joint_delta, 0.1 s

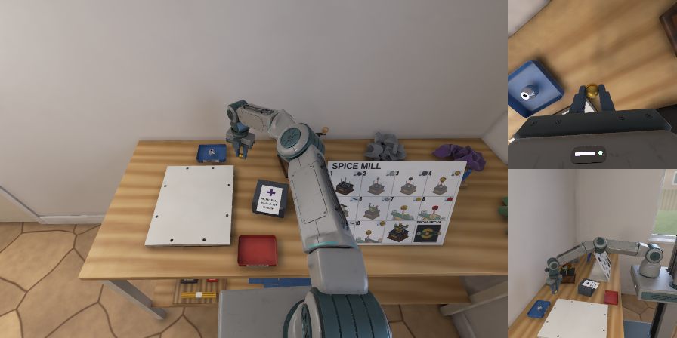R joints 3 81 50 46 -54 70 -120, 740 163 55, 0 0 -100, -46 -89 0, 23. Torso joints 591. Base. Head -3 49. Camera 2 147 800, 66 -3 -75, -5 -100 0

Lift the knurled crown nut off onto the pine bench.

R490519493482500490503477 B500500500
